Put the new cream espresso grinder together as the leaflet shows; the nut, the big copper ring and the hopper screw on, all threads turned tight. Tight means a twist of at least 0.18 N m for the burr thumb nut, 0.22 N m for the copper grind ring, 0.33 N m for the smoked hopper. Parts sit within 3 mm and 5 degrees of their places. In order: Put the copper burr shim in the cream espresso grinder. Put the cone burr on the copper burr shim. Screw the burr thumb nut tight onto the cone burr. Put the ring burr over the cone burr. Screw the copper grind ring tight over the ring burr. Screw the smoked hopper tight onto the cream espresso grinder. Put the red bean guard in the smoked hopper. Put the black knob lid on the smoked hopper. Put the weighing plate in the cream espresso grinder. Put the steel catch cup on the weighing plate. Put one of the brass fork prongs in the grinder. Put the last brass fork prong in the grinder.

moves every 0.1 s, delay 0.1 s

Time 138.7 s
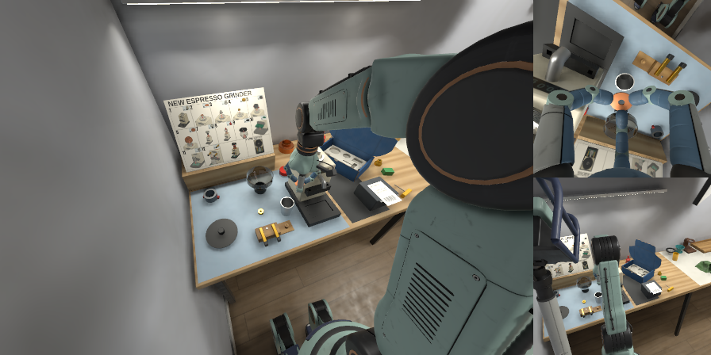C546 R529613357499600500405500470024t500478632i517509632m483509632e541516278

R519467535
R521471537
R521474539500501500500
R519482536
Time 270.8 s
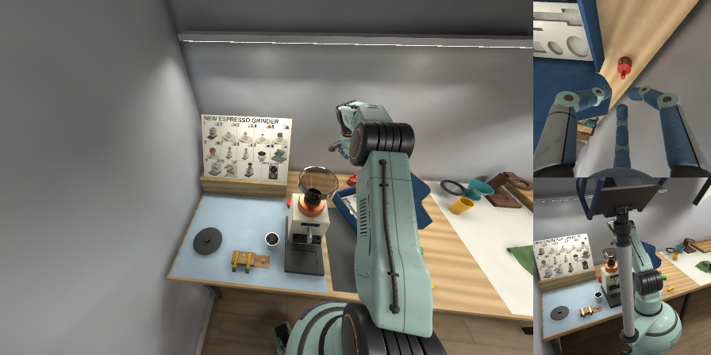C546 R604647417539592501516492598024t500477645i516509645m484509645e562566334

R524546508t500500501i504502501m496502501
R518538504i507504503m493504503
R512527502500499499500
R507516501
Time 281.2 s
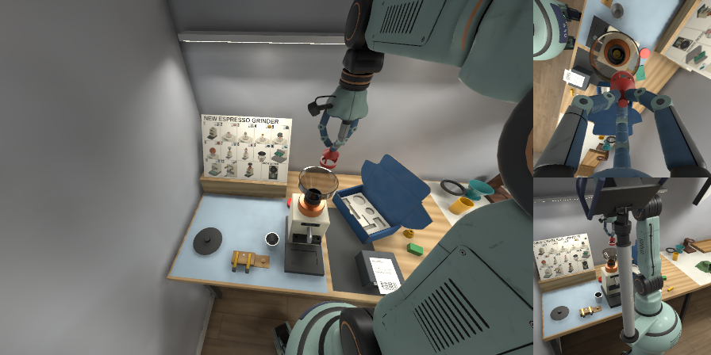C546 R542576348500600500515500599008t500489646i511507647m489506646e544509261

R489545487
R494544492
R497537496
R499528499
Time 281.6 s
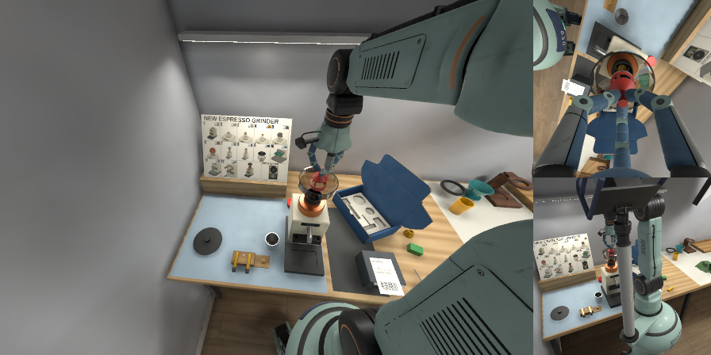C546 R539594343500600500515500599008t500489646i511507647m489506646e544509260

R500520500
R500510500t500509496i487493493m511494494
Rt500507496i489494494m509495495
hold
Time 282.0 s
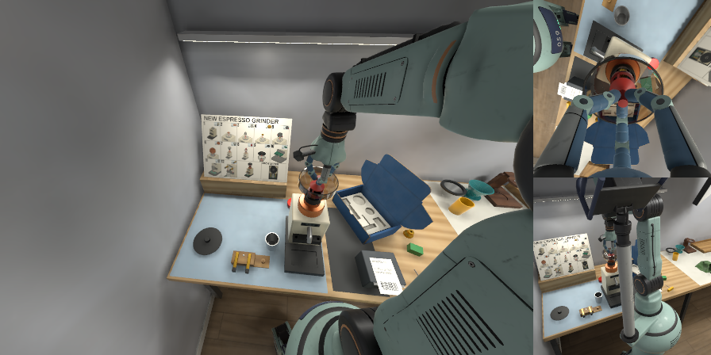C546 R539600343500600500515500599009t500489647i511507647m489506646e544509261

hold
Rm509496495
R499501501
R498502501
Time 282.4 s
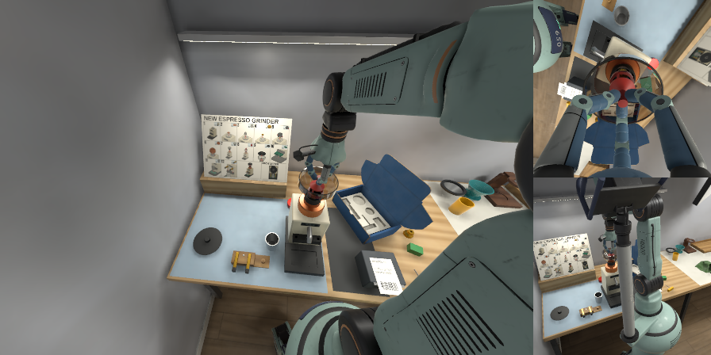C546 R538600343500600500515500599009t500489646i511507647m488506646e544509261

R499503501
R500504500
R500505500
R500505500
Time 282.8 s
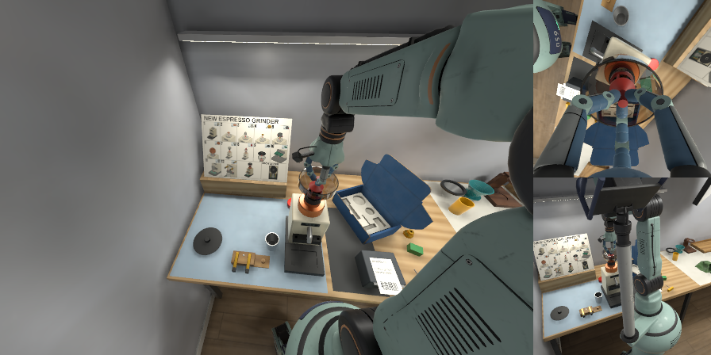C546 R538602344500600500515500599009t500489646i511507647m488506646e544509262

R500505500
R500505500
R500505500
R500504500t500508497i490493494m510496495
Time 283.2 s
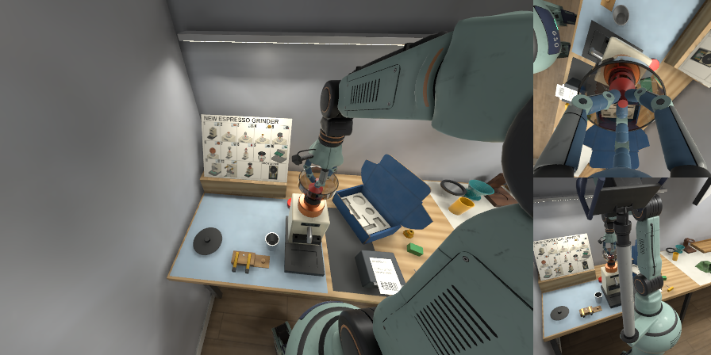C546 R538604344500600500515500599009t500489646i511507647m488506646e544510263

R500504500
R500505500
R500505500
R500505500
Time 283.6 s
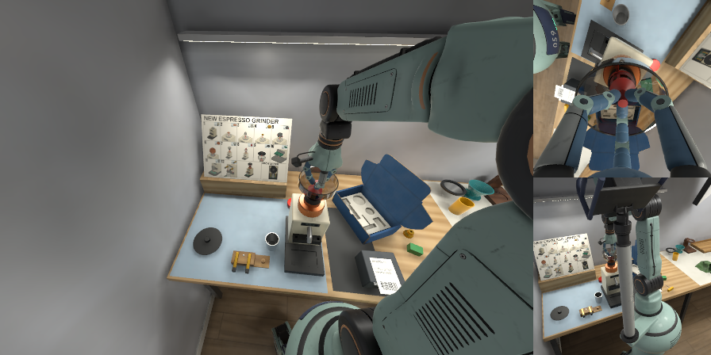C546 R538606343500600500515500599009t500489647i511507647m489507646e544510263

hold
R500500500t500508496i489492494m511495495
Rt500509495i488492493m512494494
hold
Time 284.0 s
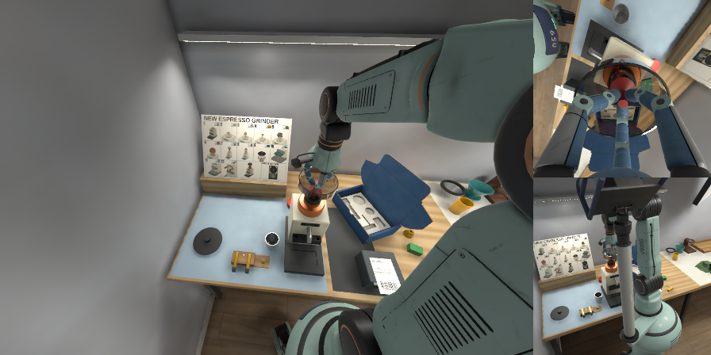C546 R538606344500600500515500599008t500489647i511507647m489507646e544510264

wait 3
Rt500508496i489492493m511495494
Rt500504499i495497498m505498498
Rt500499500i501500500m499500500
Rt500498500i502501500m498501500
Rt500496500i504502500m496502500
Rt500486500i511506500m489507500
Rt500484500i513507500m487508500
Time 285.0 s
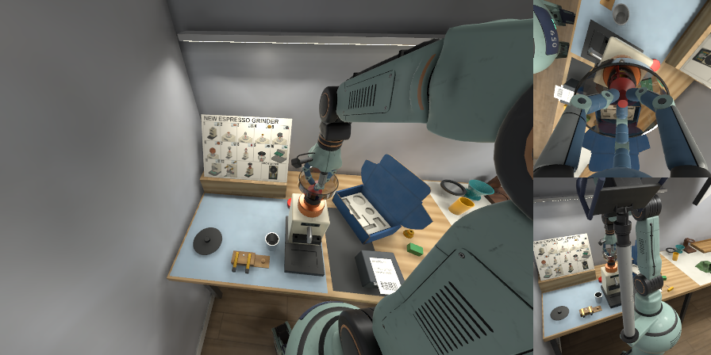C546 R538606344500600500515500599016t500485647i514509647m485508646e544510264

Ri509505499m491505500
Rt500496500i504502500
hold
hold
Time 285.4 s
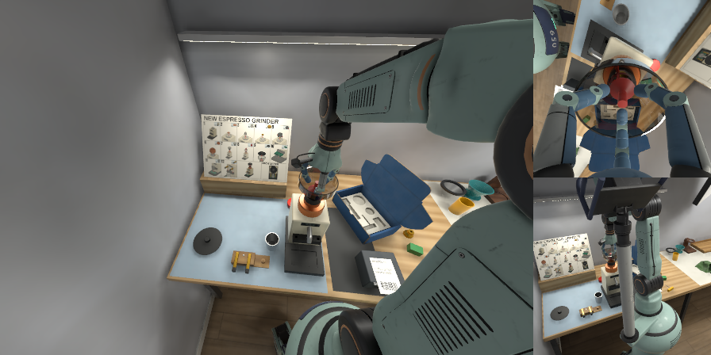C546 R538606344500600500515500599042t500471647i525514647m475514646e544510264

R500495499
R500487499
R498476500
R495467500500499500500
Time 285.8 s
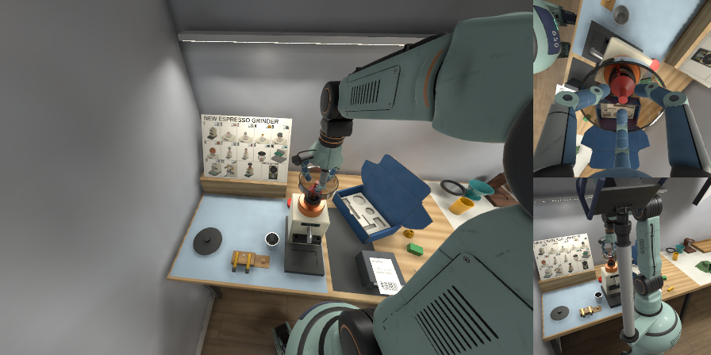C546 R538601343500600500515500599041t500471647i525514647m475514646e544509261

R485468498500497500500
R473477497500495500500
R460492496500492500500
R450508496500490501500
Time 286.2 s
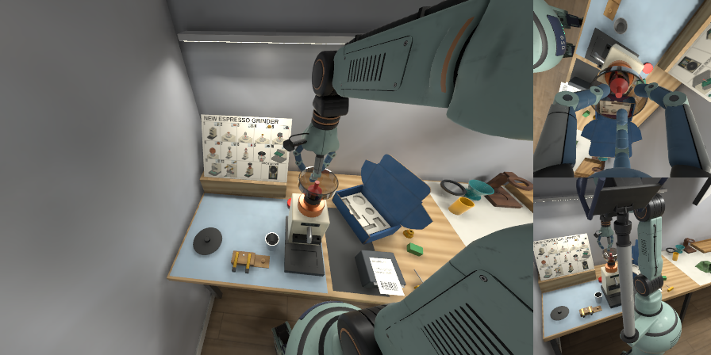C546 R527591342501600500507500600041t500471647i525514647m475514646e544509259

R445520496500489501500
R445527495500488501500
R447532495500488501500
R449536495500488501500
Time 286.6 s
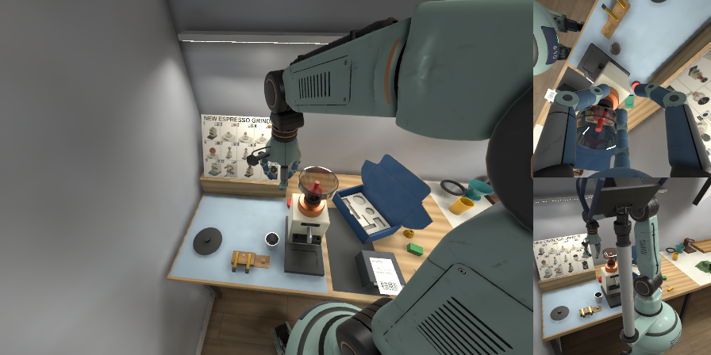C546 R503601340501600500490500600041t500471647i525514647m475514646e540510267

R450538496500487501500
R451539496500487501500
R452540496500488501500
R453541496500488501500
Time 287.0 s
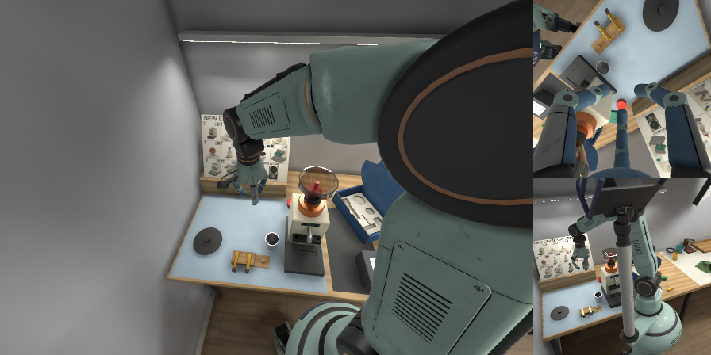C546 R482618339501600500472500596041t500471647i525514647m475514646e529515278

R455542496500487501500
R455544496500487501500
R457545496500488501500
R457546496500487501500
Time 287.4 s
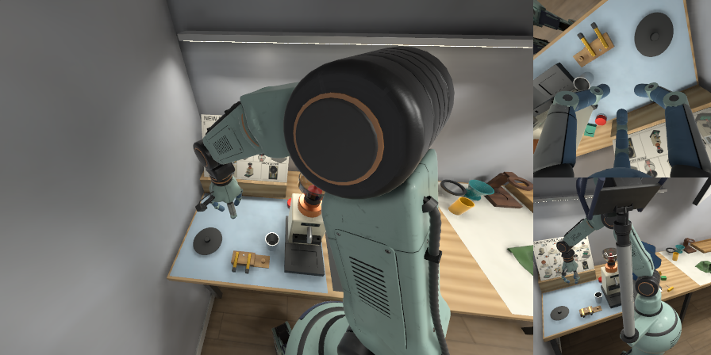C546 R463636337501600500454501589041t500471647i525514647m475514646e514523288

R459547496500487501500
R460548496500488501500
R462550497500488501500
R465551497500488501500
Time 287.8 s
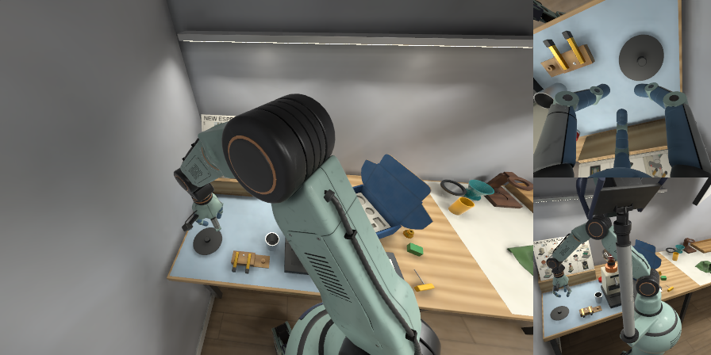C546 R445656335501600499438501579041t500471647i525514647m475514646e497537295

R471548498500489501500
R479542498501491501500
R488532499501494502500
R494521500500497501500
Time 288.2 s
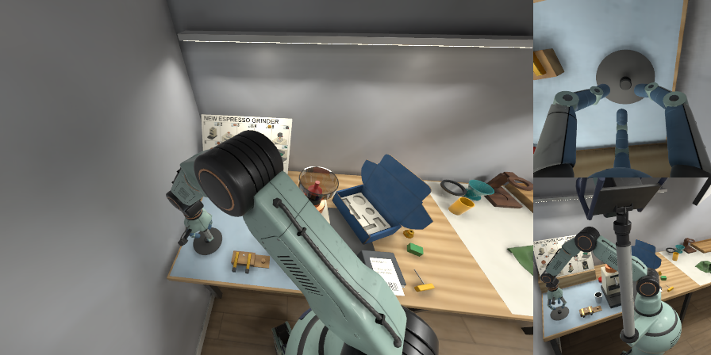C546 R436674334500600500428500570041t500471647i525514647m475514646e487550299

R498511500
R500504500
hold
hold
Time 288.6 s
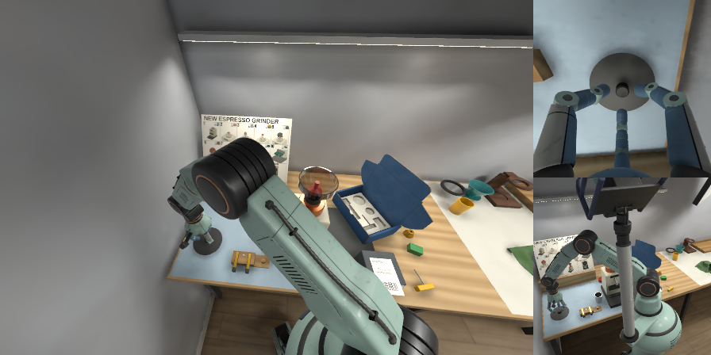C546 R435677334500600500428500569041t500471647i525514647m475514646e486552300

R500503501t500503500i497498500m502499500
R500508502500499501500t500506500i495497500m504498500
R500513502t500506500i495497500
R501516502t500506500i495497500m504498501
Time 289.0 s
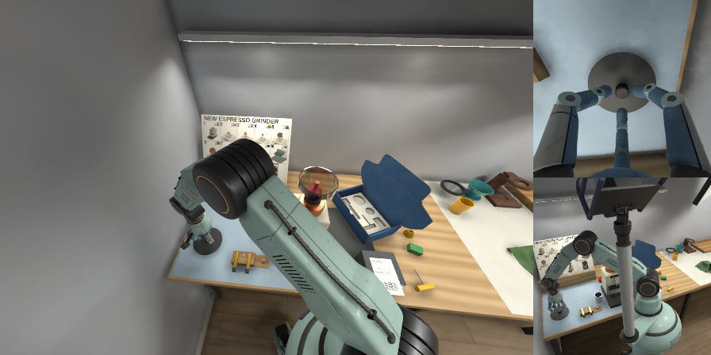C546 R435680335499600500427500569033t500477647i521512647m477513646e485554301

R500513501t500506500i495497500m504498500
R500508500t500506500i495497500m505498500
R500504500t500506500i495497500m505497500
Rt500501500i499499500m505497500
